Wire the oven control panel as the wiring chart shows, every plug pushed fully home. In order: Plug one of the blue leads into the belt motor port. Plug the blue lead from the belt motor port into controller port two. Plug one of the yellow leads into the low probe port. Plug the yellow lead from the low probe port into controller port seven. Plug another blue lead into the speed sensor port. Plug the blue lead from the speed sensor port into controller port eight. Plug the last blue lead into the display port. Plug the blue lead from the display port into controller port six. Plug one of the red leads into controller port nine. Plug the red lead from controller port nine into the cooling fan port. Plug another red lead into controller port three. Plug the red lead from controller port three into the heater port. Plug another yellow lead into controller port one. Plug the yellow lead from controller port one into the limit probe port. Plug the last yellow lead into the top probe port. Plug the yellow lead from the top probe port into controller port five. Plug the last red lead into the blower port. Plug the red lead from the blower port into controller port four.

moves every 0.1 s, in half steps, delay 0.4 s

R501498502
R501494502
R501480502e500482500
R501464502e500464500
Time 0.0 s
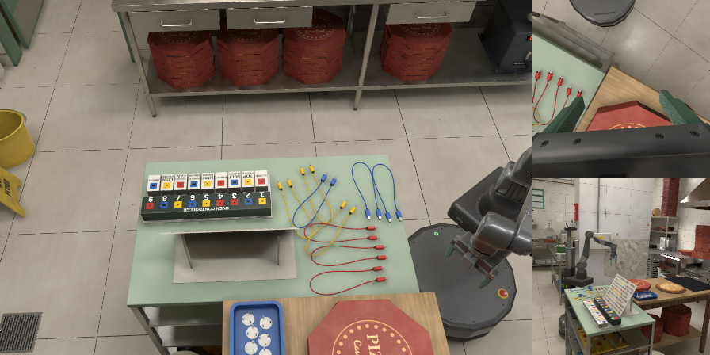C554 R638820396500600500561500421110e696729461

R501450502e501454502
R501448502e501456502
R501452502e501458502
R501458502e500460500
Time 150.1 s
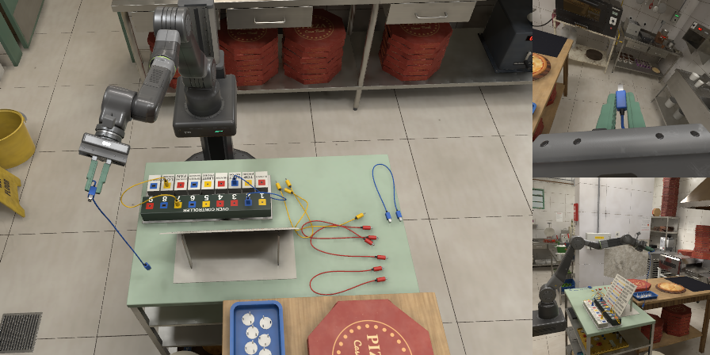C554 R393736406481535408409458503014e426724550

hold
hold
hold
R500496504
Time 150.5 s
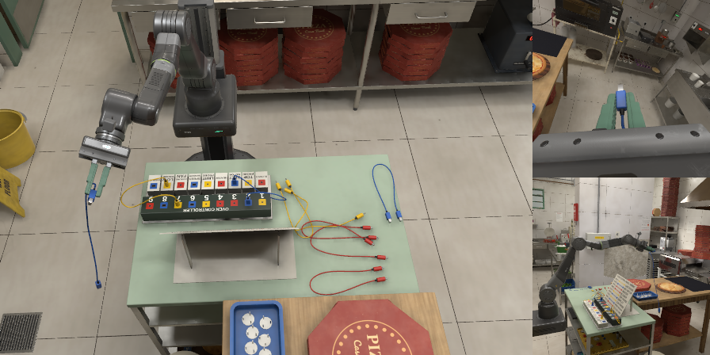C554 R393736405481535408409458503014e426725548

hold
hold
hold
hold
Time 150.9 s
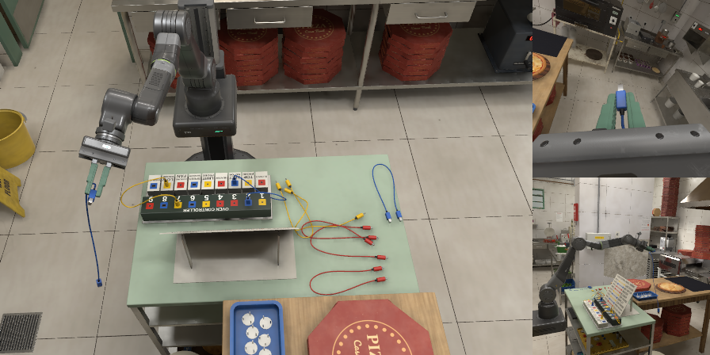C554 R393736405481535408409458503014e426725548

hold
hold
hold
hold
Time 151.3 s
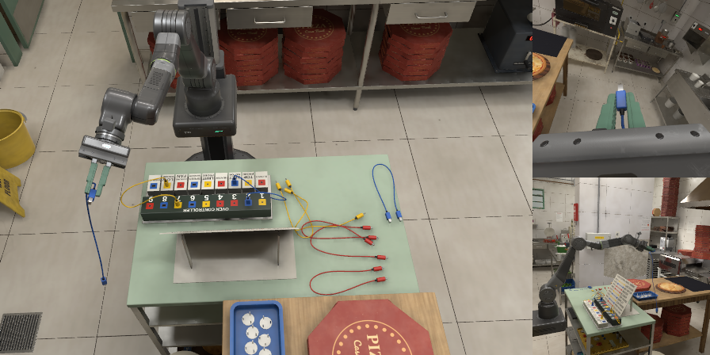C554 R393736405481535408409458503014e426725548

hold
hold
hold
hold
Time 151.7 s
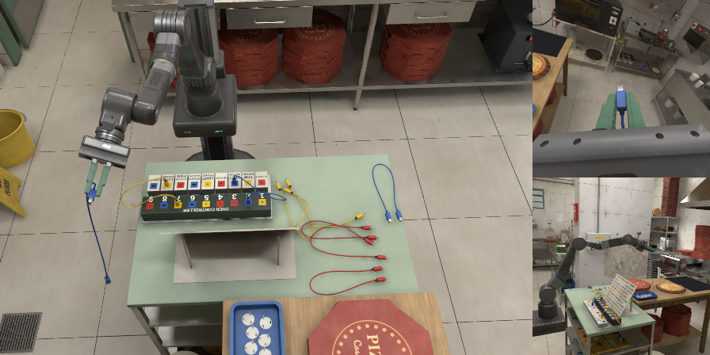C554 R393736405481535408409458503014e426725548

hold
hold
hold
hold
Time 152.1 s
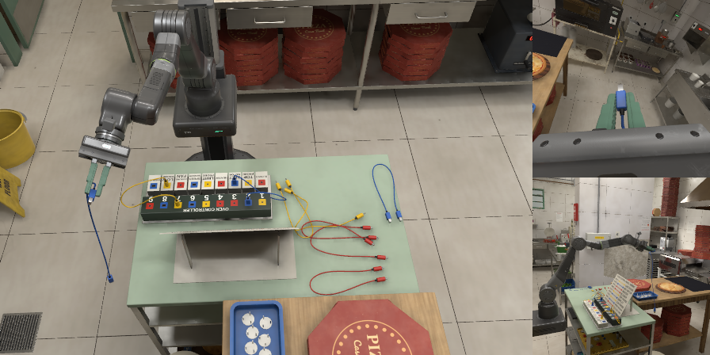C554 R393736405481535408409458503014e426725548

hold
hold
hold
hold
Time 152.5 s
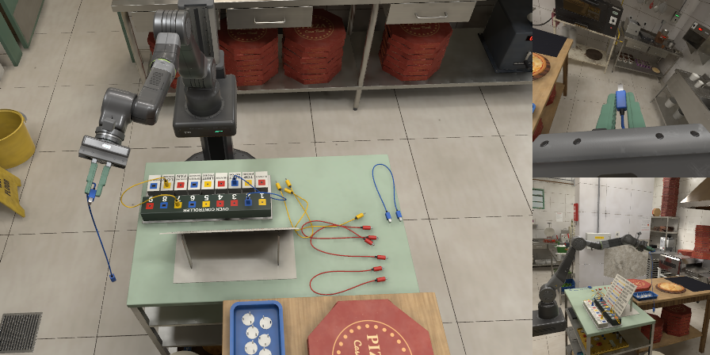C554 R393736405481535408409458503014e426725548

hold
hold
hold
hold
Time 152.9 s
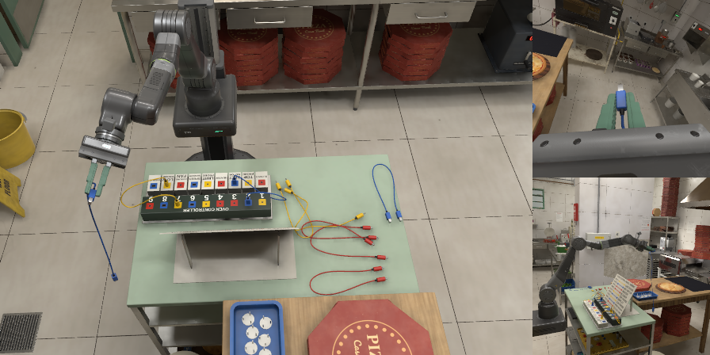C554 R393736405481535408409458503014e426725548

hold
hold
hold
hold
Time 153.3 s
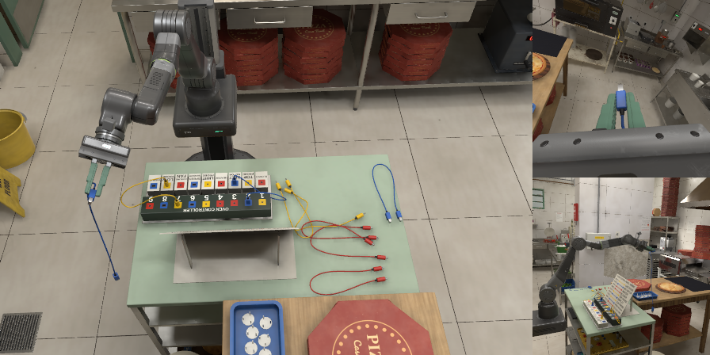C554 R393736405481535408409458503014e426725548

hold
hold
hold
hold
